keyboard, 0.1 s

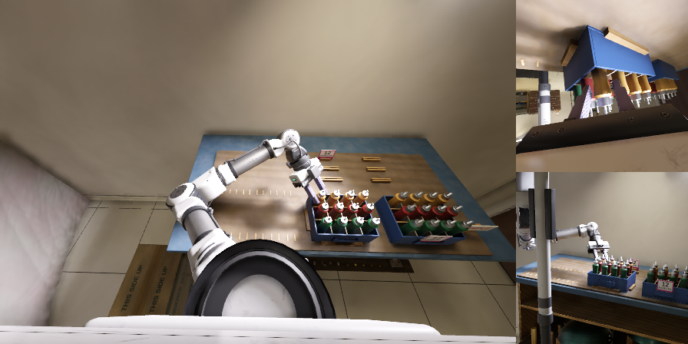R 215 546 316, 53 64 -56, 72 0 69, 39. Base. Camera 1451, 0 79 61, 100 0 0

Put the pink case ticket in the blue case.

> a4 r5 w5
